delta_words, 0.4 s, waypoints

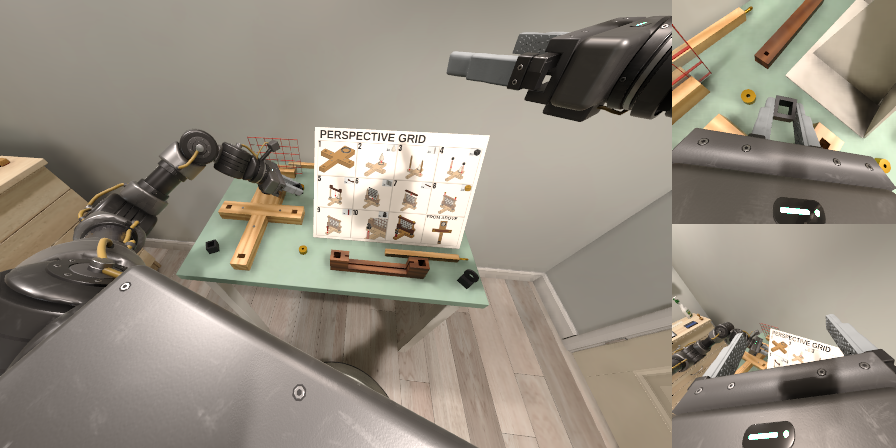R 186 74 319, -50 14 85, 86 -4 51, 110. L -127 483 548, 66 70 29, 40 0 -92, 26. Base. Head 25 50. Camera 1322, 0 77 64, 100 0 0

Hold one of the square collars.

R right 0 L up 5 close 25
